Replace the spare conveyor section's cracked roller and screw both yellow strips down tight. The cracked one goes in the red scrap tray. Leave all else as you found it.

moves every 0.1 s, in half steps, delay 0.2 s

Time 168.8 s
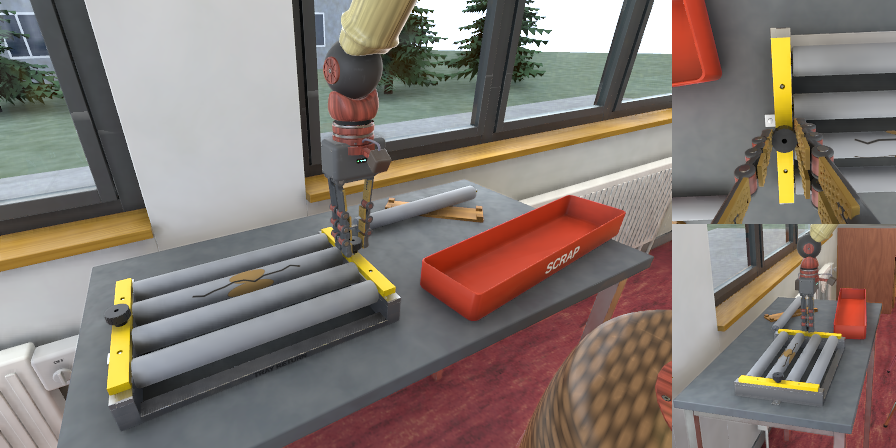C527 R507578387500600500417500444027e552432332

hold
R501496498500500500500
hold
R503486500
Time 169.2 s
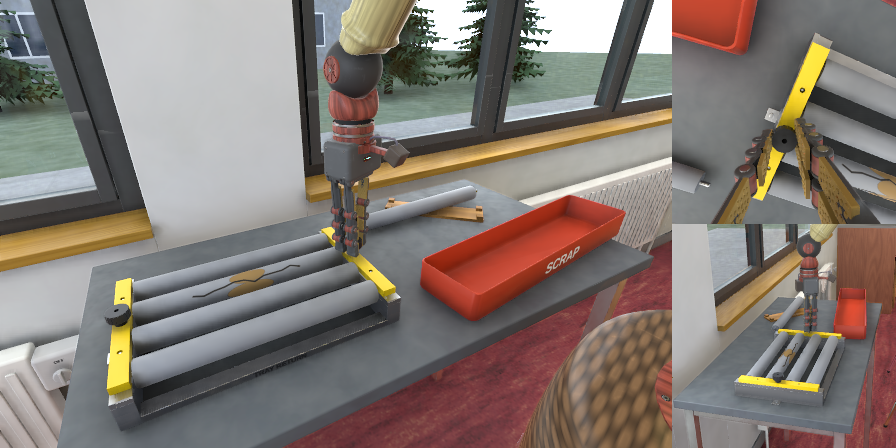C527 R507578387500600500438500421027e552432332

R504472501
R511460505502502501500
R522456513500506500500
R547468531500514500500
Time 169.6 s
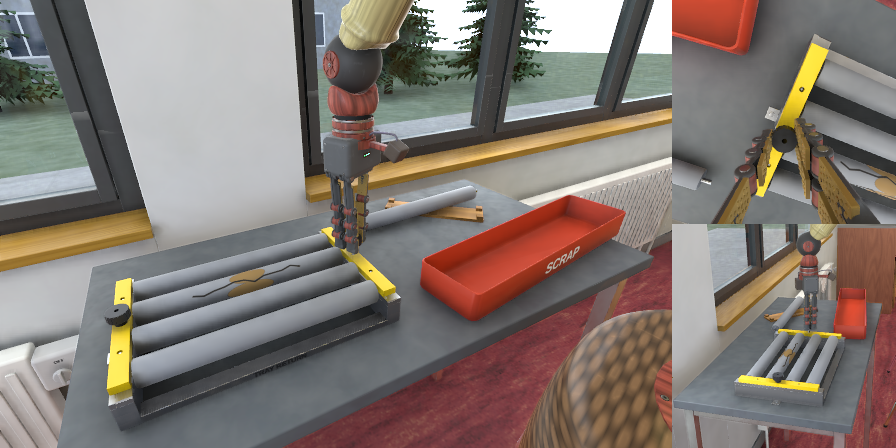C527 R507575387500600500438500421027e554429330

R571486548500522500500
R593498563500530500500
R601498572501536498500
R600498570501536498500
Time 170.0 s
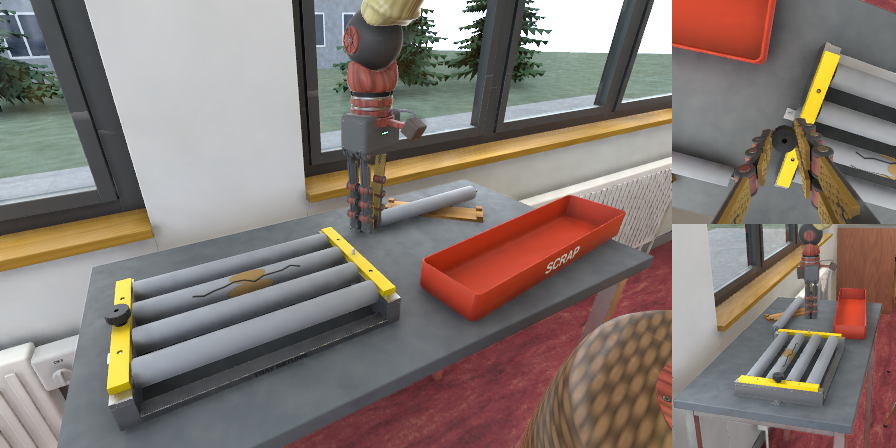C527 R518570395499600500429499430027e561428332

R591504562501532498500
R571522545501524498500
R547544531501516498500
R521566515
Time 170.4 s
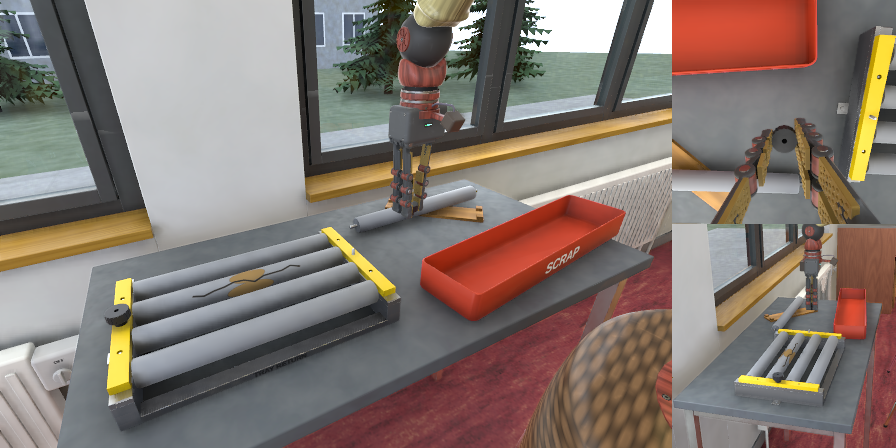C527 R539571409499600499413499450027e568430340

R506580502
R500576497
R500560497503500500500
R501538496
